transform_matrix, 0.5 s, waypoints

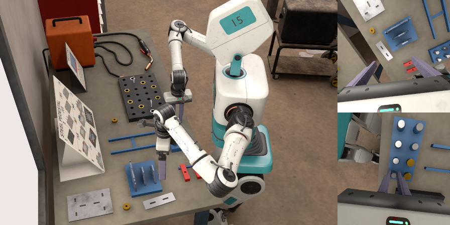R 307 -53 40, -1 0 -100, 95 32 -1, 23. L 336 355 178, 0 0 -100, 0 -100 0, 128. Base. Camera 258 1327 1308, 5 -75 -66, -100 -8 2
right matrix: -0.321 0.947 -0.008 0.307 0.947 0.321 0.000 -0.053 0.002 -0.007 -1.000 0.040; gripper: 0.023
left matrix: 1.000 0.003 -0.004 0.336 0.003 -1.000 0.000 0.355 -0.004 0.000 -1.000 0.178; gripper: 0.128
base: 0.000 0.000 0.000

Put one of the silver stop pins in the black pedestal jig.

right matrix: -0.321 0.947 -0.007 0.310 0.947 0.321 0.000 -0.055 0.002 -0.006 -1.000 0.074; gripper: 0.010
